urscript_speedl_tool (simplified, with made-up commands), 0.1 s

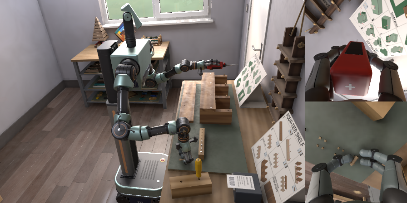R 82 967 975, 0 100 0, 42 0 -91, 15, tips 0 -17 130, 12 16 131, -12 16 131. L 403 698 1622, 98 -1 -22, 15 76 64, 35, tips 0 25 144, 12 -28 147, -12 -27 147. Base. Camera 1784, -5 51 86, 100 10 0

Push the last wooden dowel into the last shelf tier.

right: speedl(in_tool([0.000, 0.000, 0.000, 0.00, 0.00, 0.00]), a=5)
right: rq_move(243)
right: set_thumb([0.000, 0.025, -0.001])
right: set_index([0.000, -0.025, 0.000])
right: set_middle([0.000, -0.026, -0.001])
left: speedl(in_tool([0.000, 0.000, 0.000, 0.00, 0.00, 0.00]), a=5)
left: rq_move(214)
left: set_thumb([0.000, 0.000, 0.000])
left: set_index([0.000, 0.000, 0.000])
left: set_middle([0.000, 0.000, 0.000])
set_base([0.000, 0.000, 0.00])
